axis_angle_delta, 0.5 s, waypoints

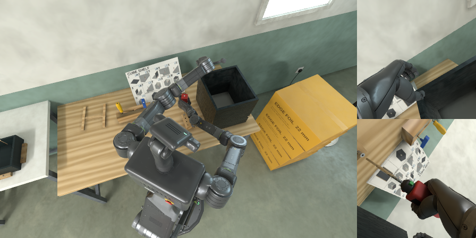R 564 186 978, 96 27 -5, -27 96 -3, 0, tips 16 35 121, 22 55 123, 6 43 118, -12 48 120, -28 80 109. L 748 128 1115, 28 -2 -96, -75 -63 -21, 47, tips 15 -16 124, 21 -78 126, 4 -78 125, -13 -79 121, -27 -80 109. Base. Camera -169 -157 2033, 45 25 -86, 46 -89 -2

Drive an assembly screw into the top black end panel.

right position: -0.1 -0.2 -0.6; rotation: 0.96 0.26 -0.09 0.9; thumb: 0.2 3.1 -1.3; index: -0.2 -1.8 -0.7; middle: -0.1 0.1 0.2; ring: 0.1 -0.4 -0.2; little: 0.1 0.0 0.0
left position: 0.0 0.0 0.0; gripper: 4.7; thumb: 0.0 -0.1 0.0; index: 0.0 0.0 0.0; middle: 0.0 0.0 0.0; ring: 0.0 0.0 0.0; little: 0.0 0.0 0.0
